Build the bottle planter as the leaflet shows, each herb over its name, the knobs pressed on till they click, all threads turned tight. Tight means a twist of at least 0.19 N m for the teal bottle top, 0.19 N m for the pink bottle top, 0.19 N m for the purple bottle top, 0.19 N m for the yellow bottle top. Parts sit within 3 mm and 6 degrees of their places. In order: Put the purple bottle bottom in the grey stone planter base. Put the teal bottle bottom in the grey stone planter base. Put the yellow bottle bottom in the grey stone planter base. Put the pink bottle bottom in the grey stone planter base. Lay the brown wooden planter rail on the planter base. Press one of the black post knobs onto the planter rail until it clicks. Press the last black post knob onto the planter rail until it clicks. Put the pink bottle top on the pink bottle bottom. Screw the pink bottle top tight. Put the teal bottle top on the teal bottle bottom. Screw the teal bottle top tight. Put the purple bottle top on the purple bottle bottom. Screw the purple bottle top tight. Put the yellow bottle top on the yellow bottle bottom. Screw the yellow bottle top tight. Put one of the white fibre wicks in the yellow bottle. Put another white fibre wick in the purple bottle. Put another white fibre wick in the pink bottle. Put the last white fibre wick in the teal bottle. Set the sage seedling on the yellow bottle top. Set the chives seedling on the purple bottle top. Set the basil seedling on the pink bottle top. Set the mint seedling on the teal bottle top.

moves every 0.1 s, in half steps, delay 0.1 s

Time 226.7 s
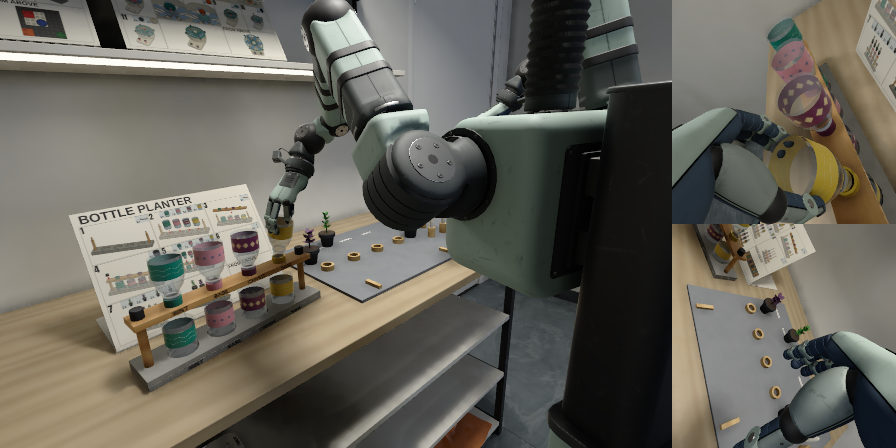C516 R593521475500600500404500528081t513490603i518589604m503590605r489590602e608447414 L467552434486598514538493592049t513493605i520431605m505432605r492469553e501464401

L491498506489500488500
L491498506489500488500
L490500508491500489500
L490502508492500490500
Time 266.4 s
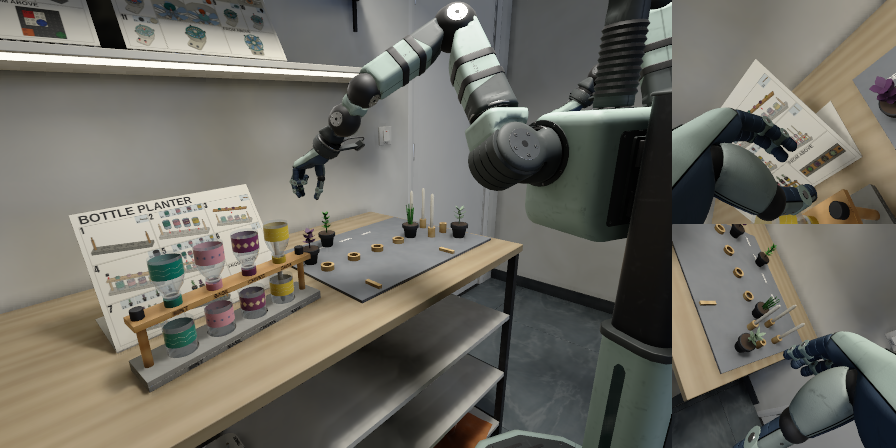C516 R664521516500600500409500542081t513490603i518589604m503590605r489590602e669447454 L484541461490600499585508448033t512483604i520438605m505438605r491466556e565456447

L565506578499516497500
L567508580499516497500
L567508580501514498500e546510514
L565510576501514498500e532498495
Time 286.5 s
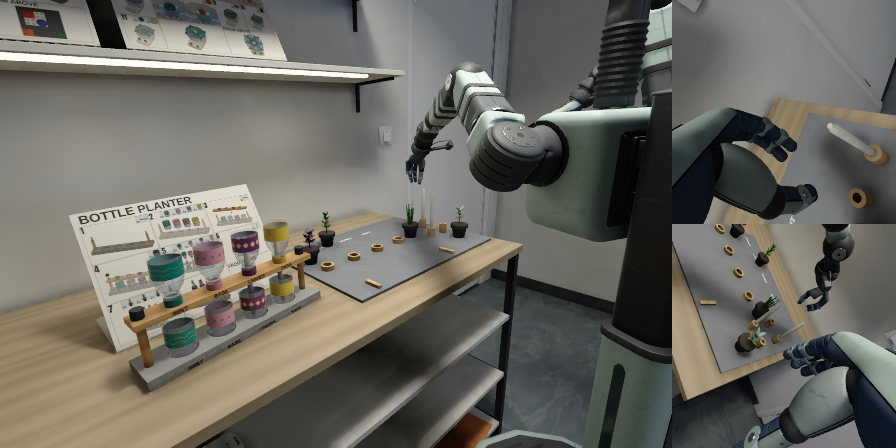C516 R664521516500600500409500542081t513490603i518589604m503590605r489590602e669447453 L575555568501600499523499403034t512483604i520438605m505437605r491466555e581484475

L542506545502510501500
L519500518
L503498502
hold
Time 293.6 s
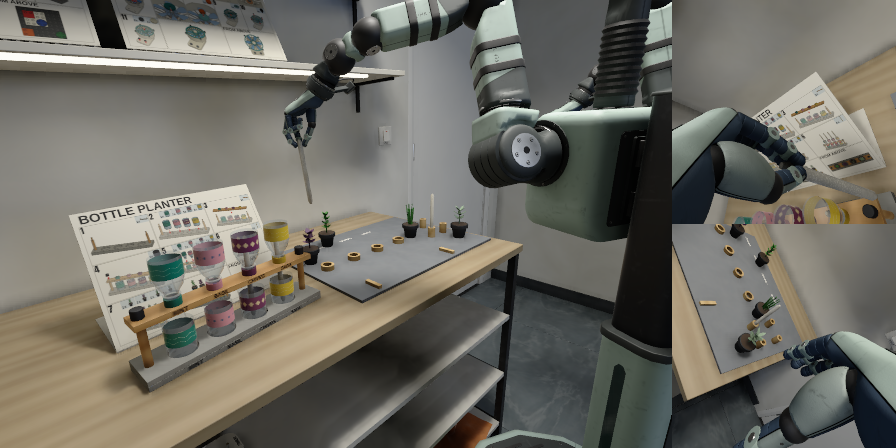C516 R664521516500600500409500542081t513490603i518589604m503590605r489590602e669447454 L478509456495600502596505472001t513466603i519456605m505448606r491466549e573449435

L431496417501478503500e440504485
L431496414501478503500e438504477
L434496416501480503500e438508474
L434498419499482502500e436512473
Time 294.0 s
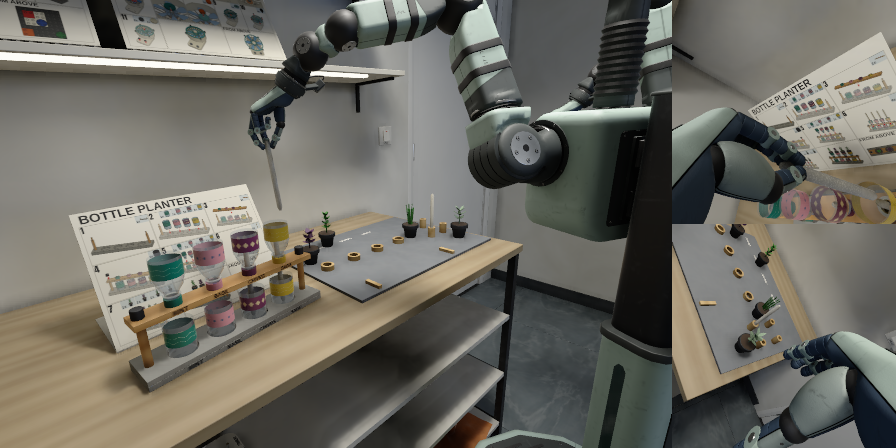C516 R664521516500600500409500541081t513490603i518589604m503590605r489590602e669447454 L463508438494600501599506487001t513466603i519456605m505448606r491466549e560450433

L433500418499480502500e434516469
L433500418501480503500e435518468
L434502419501480503500
L438506424499482502500
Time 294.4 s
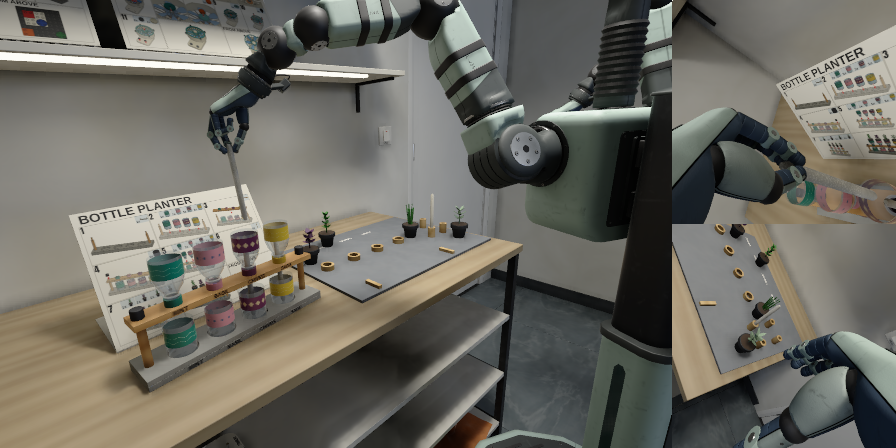C516 R664521516500600500409500541081t513490603i518589604m503590605r489590602e669447454 L447508421493600500600507502001t513466603i519456605m505448606r491466549e546453426

L452510438499484502500
L467512456501488503500
L486506478
L499500494500498500500
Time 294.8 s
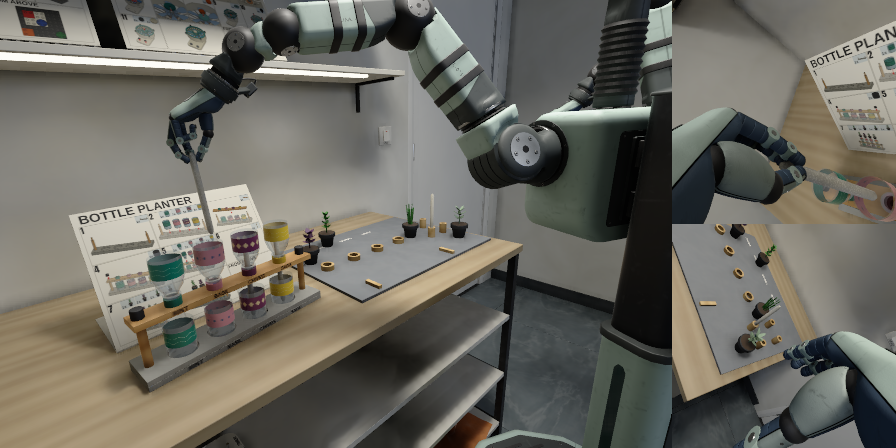C516 R663521515500600500409500541081t513490603i518589604m503590605r489590602e669447454 L436511408493600499599507513001t513466603i519456605m505448606r491466549e535458420

hold
hold
hold
L502498497
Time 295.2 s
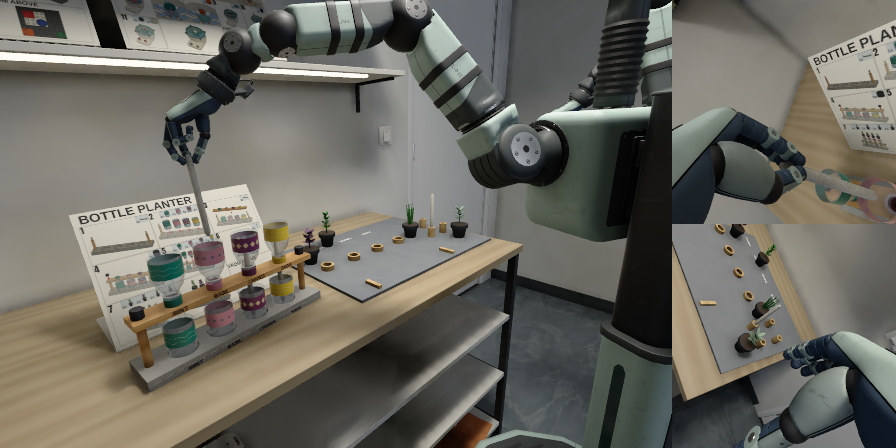C516 R664521516500600500409500542081t513490603i518589604m503590605r489590602e669447454 L435511407493600499599507514001t513466603i519456605m505448606r491466549e534459420

L504496498
L507496500
hold
hold
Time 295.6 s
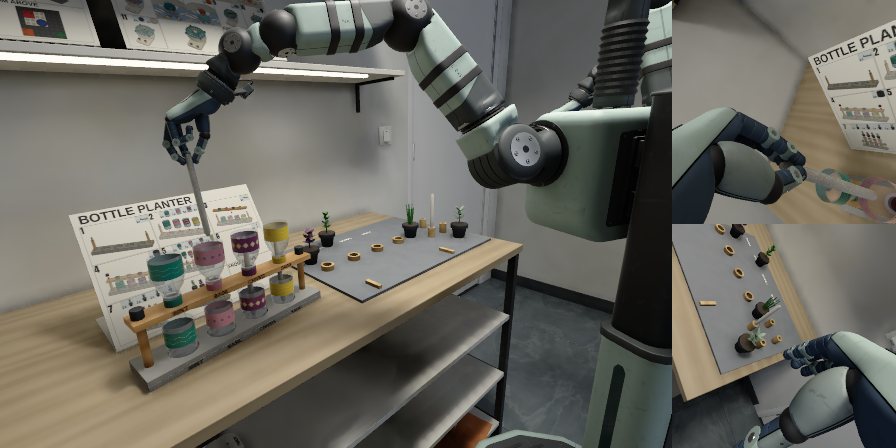C516 R663521515500600500409500541081t513490603i518589604m503590605r489590602e669447454 L436511407493600499599507514001t513466603i519456605m505448606r491466549e535458420

hold
L503524499498500503500
L506552502495500504500
L508566506494500505500
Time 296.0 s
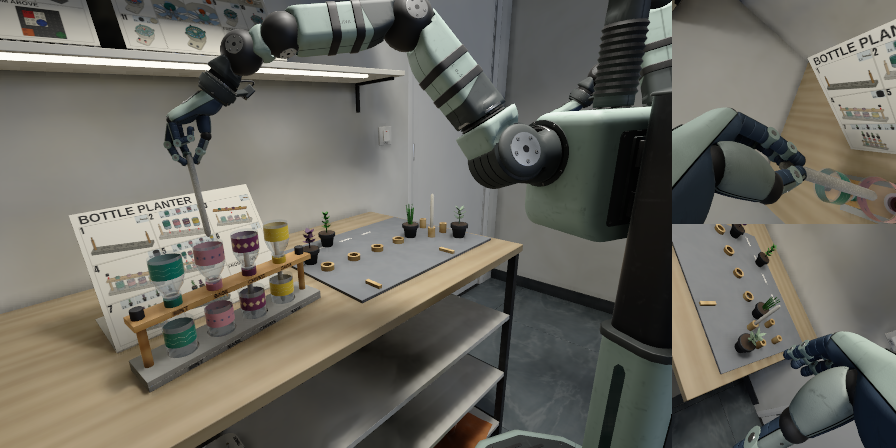C516 R664521515500600500409500542081t513490603i518589604m503590605r489590602e669447454 L436515407492600498599509514001t513466603i519456605m505448606r491466549e535459422

L508572506494500505500
L506568502
L504564498
L502558497
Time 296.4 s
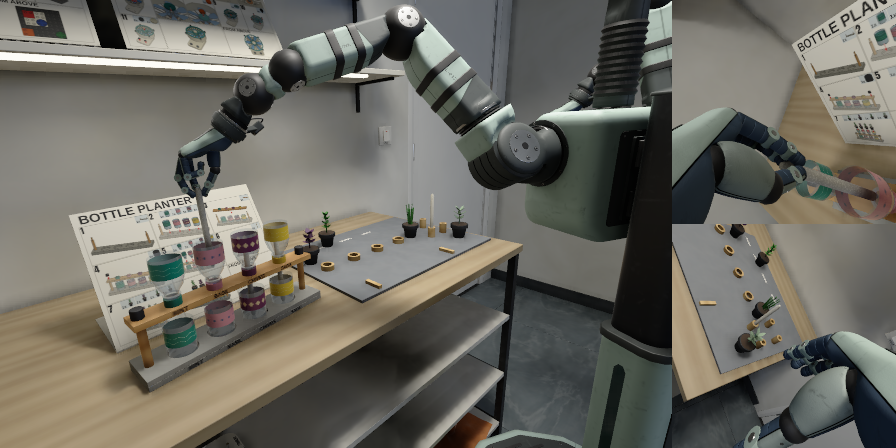C516 R664521516500600500409500541081t513490603i518589604m503590605r489590602e669447454 L437530408489599494598512514001t513466603i519456605m505448606r491466549e532463427

L504558498
L503556499
L503556499
L503550499
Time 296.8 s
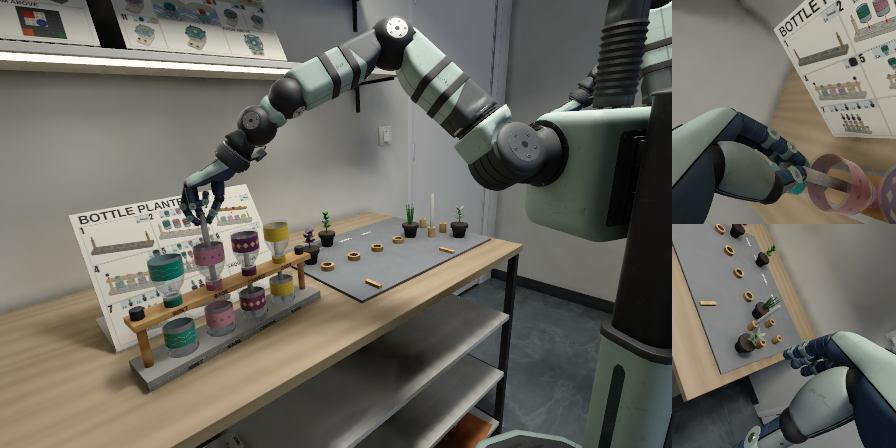C516 R664521515500600500409500541081t513490603i518589604m503590605r489590602e669447454 L437541408489599494598512514001t513466603i519456605m505448606r491466549e529466428

L504540498
L504526498
L503514499
L503506499
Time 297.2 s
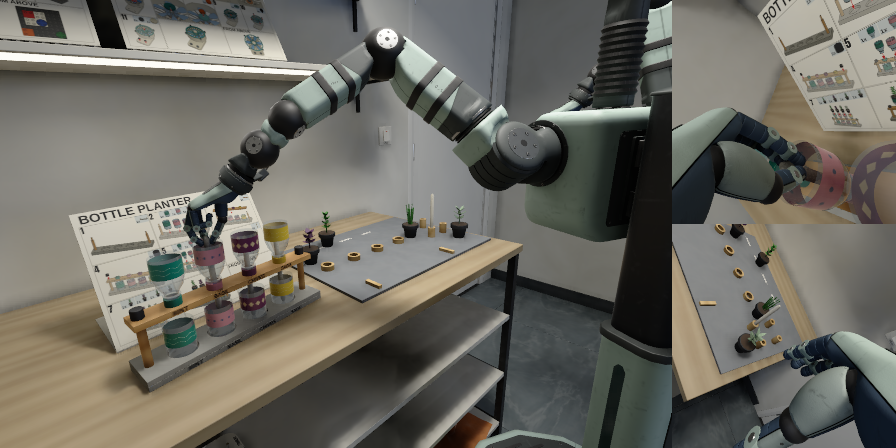C516 R663521515500600500409500541081t513490603i518589604m503590605r489590602e669447454 L437551408489599494598512514001t513466603i519456605m505448606r491466549e525469428

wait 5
L503496499
hold
hold
hold
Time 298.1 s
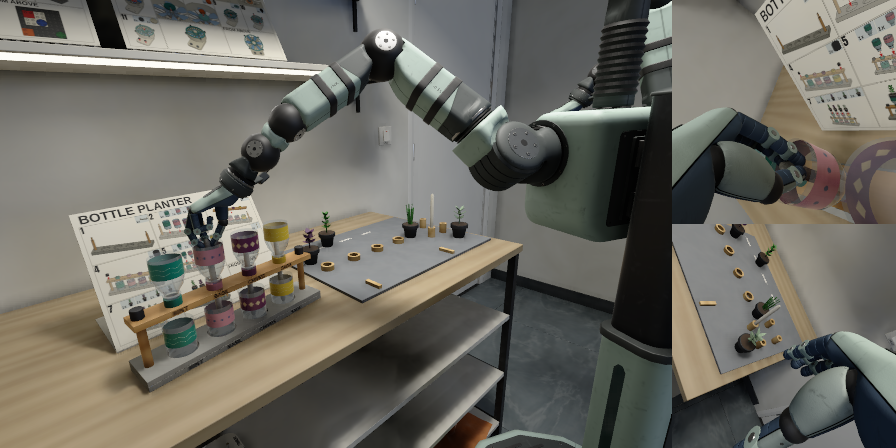C516 R664521516500600500409500541081t513490603i518589604m503590605r489590602e669447454 L437552408489599494598512514001t513466603i519456605m505448606r491466549e525470428

Lt500496499i500501500m500503499
L504496498500502500500t500499500i500501500m500501500
Lt500501500i500499500m500499500
L502498497499500502500
Lt500501500i500498500m500499500
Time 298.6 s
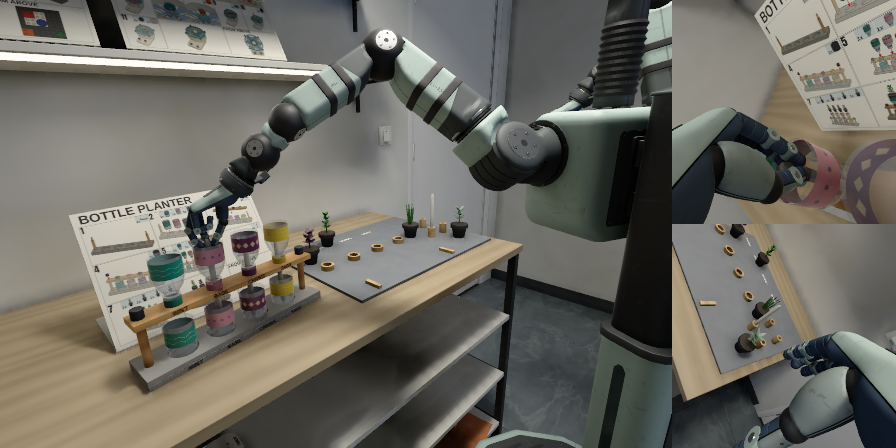C516 R664521515500600500409500541081t513490603i518589604m503590605r489590602e669447454 L437551408489599494598512513003t513467604i520456605m505447606r491466549e525469428

L503498499500500500500t500501500i500498500m500499500
Lt500504500i500495500m500496500
Lt500503500
Lt500504500i500495500m500499499r500500502
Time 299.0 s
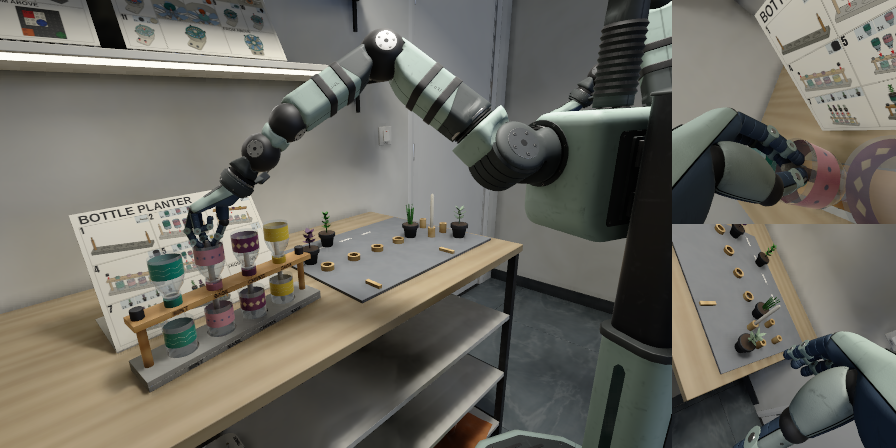C516 R663521516500600500409500541081t513490603i518589604m503590605r489590602e669447454 L437551408489599494598512513007t513469603i519453605m505444606r491466549e525470429

L501494498t500503500i500495500m500502499r500500504
L501480498t500503501r500500505
L503462499t500503501m501503500
L504444498r500500502
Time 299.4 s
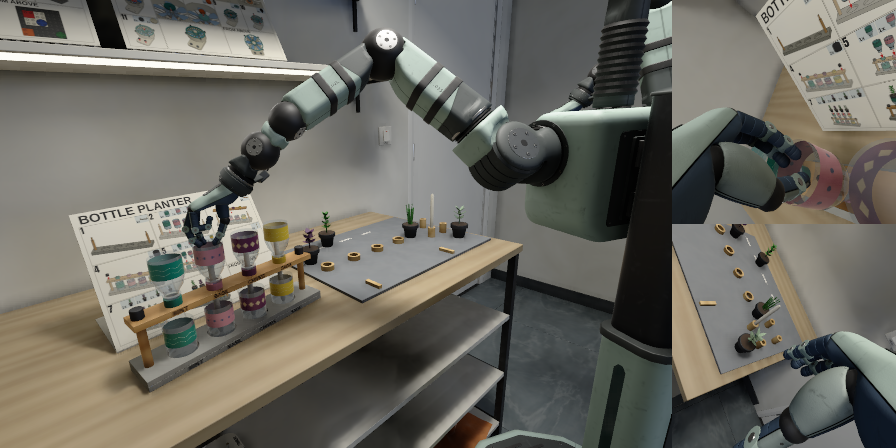C516 R663521515500600500409500541081t513490603i518589604m503590605r489590602e669447454 L437550408489599494598512513014t513473604i519447605m505444605r491466553e525469428

L504438498
L504460498r500500501
hold
hold
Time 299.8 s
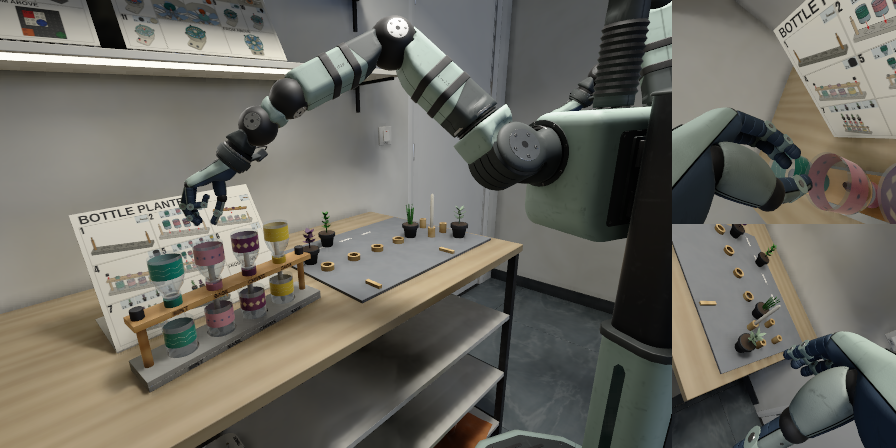C516 R664521515500600500409500541081t513490603i518589604m503590605r489590602e669447454 L437539408489599494598512513015t513475604i519447605m506446605r491466555e529465428

L501500498
hold
hold
hold
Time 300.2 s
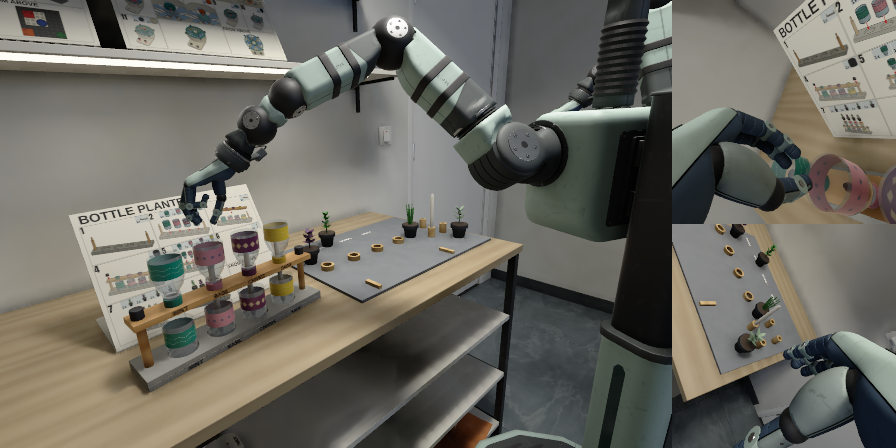C516 R663521516500600500409500541081t513490603i518589604m503590605r489590602e669447454 L437540408489599494598512513015t513475604i519447605m506446605r491466555e529465428

L504498498
hold
hold
L529498522500506500500t500502500i500498500m500498500e518492520
L555498547501514498500t500506500i500494500m500495500e538480533
